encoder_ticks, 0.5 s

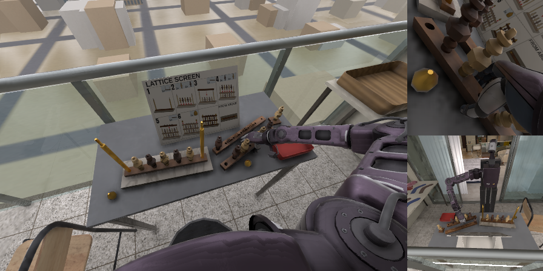R joints 71 74 -116 95 115 -12 -48, 418 -319 14, 2 0 -100, 76 65 1, 49, tips 13 9 104, 18 72 105, 3 69 105, -11 64 103, -23 62 92. Torso joints 713. Base. Head -15 54. Camera 121 -22 624, 56 -14 -81, -25 -97 0
2855,2885,728,3129,3358,1909,1505,49,13,9,104,18,72,105,3,69,105,-11,64,103,-23,62,92,713,0,0,2048,1882,2667

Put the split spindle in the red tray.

2861,2883,724,3130,3351,1908,1515,48,13,10,104,18,73,106,3,69,105,-11,64,103,-23,62,91,713,0,0,2048,1882,2666
